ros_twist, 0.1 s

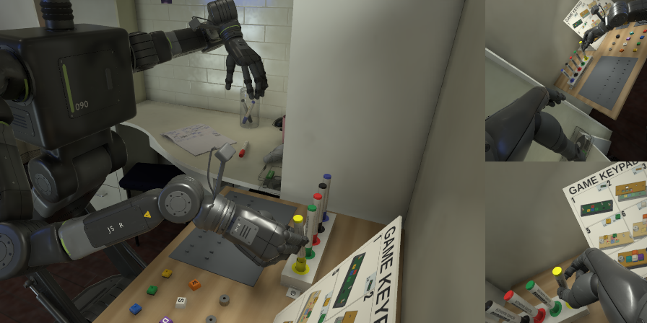R 640 -67 115, 41 75 -52, 88 -48 0, 6, tips 14 31 124, 16 58 126, 6 45 64, -10 43 56, -22 42 51. L 336 274 266, 0 -1 -100, -91 42 -1, 96, tips 15 12 123, 21 -106 124, 4 -106 125, -13 -107 122, -28 -104 102. Base. Camera 778 -550 513, -42 79 -45, 88 47 1

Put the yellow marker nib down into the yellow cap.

right_twist: {linear: {x: -0.001, y: -0.002, z: -0.016}, angular: {x: 0.00, y: 0.00, z: 0.00}}
right_gripper: {position: 0.000}
right_thumb: {thumb_x: 0.000, thumb_y: 0.000, thumb_z: 0.000}
right_index: {index_x: 0.000, index_y: 0.000, index_z: 0.000}
right_middle: {middle_x: 0.000, middle_y: 0.000, middle_z: 0.000}
right_ring: {ring_x: 0.000, ring_y: 0.000, ring_z: 0.000}
right_little: {little_x: 0.000, little_y: 0.000, little_z: 0.000}
left_twist: {linear: {x: 0.000, y: 0.000, z: 0.000}, angular: {x: 0.00, y: 0.00, z: 0.00}}
left_gripper: {position: 0.096}
left_thumb: {thumb_x: 0.000, thumb_y: 0.000, thumb_z: 0.000}
left_index: {index_x: 0.000, index_y: 0.000, index_z: 0.000}
left_middle: {middle_x: 0.000, middle_y: 0.000, middle_z: 0.000}
left_ring: {ring_x: 0.000, ring_y: 0.000, ring_z: 0.000}
left_little: {little_x: 0.000, little_y: 0.000, little_z: 0.000}
cmd_vel: {linear: {x: 0.000, y: 0.000}, angular: {z: 0.00}}
